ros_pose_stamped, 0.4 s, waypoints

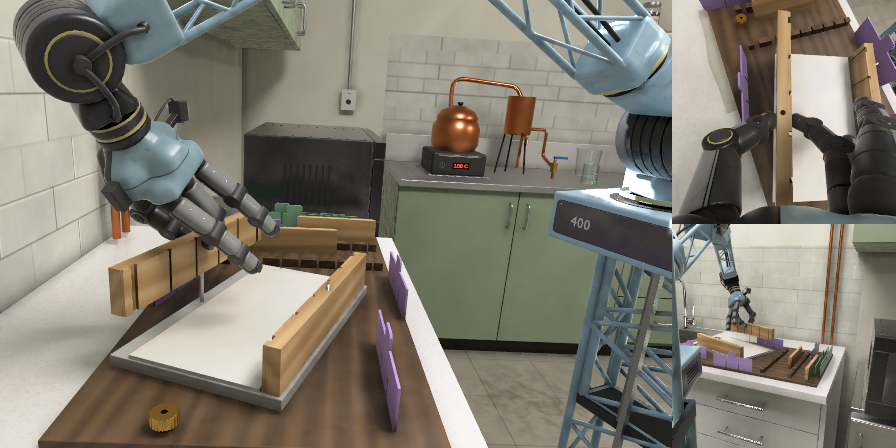R 760 -186 132, -46 -38 -80, -69 72 6, 13, tips 0 -20 175, 30 99 175, 0 17 178, -30 99 175. Camera 865 461 331, -42 -87 -26, -90 42 6
pose: {position: {x: 0.7604, y: -0.1862, z: 0.1322}, orientation: {x: 0.363, y: -0.877, z: 0.092, w: 0.300}}
gripper: {position: 0.0130}
thumb: {thumb_x: 0.0000, thumb_y: -0.0196, thumb_z: 0.1751}
index: {index_x: 0.0303, index_y: 0.0990, index_z: 0.1751}
middle: {middle_x: 0.0000, middle_y: 0.0168, middle_z: 0.1780}
ring: {ring_x: -0.0303, ring_y: 0.0987, ring_z: 0.1753}

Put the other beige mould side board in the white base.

pose: {position: {x: 0.7604, y: -0.1862, z: 0.1282}, orientation: {x: 0.365, y: -0.877, z: 0.088, w: 0.301}}
gripper: {position: 0.0000}
thumb: {thumb_x: 0.0000, thumb_y: 0.0027, thumb_z: 0.1642}
middle: {middle_x: 0.0000, middle_y: -0.0203, middle_z: 0.1577}
